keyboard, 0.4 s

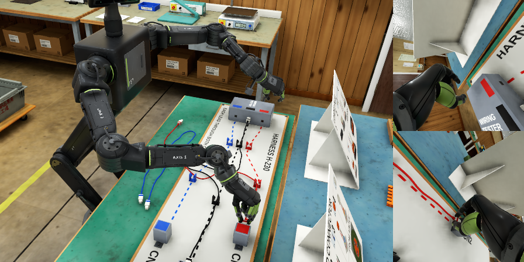R 163 831 749, -4 95 -32, 96 -5 -28, 1, tips 17 36 124, 17 59 126, 6 45 63, -10 43 56, -22 42 51. L 354 756 1377, 18 85 49, -94 0 33, 19, tips 15 -23 124, 16 -71 125, 6 -44 74, -10 -40 66, -22 -39 60. Base. Camera 884, 1 56 83, 100 -2 0

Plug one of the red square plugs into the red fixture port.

R> a1 s4 x1 index 0 -1 0 L> x1
